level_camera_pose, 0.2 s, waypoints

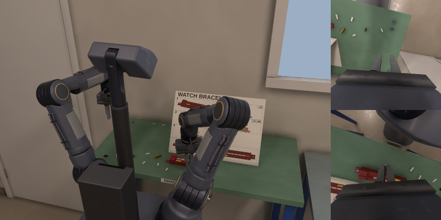R 75 836 1075, 0 100 0, -100 0 -10, 5. L -276 706 1286, 0 100 -1, -98 0 19, 23. Base. Camera 887, -2 47 88, 100 3 0
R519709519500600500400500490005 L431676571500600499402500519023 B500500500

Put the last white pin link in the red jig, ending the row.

R520707520500600500403500475000
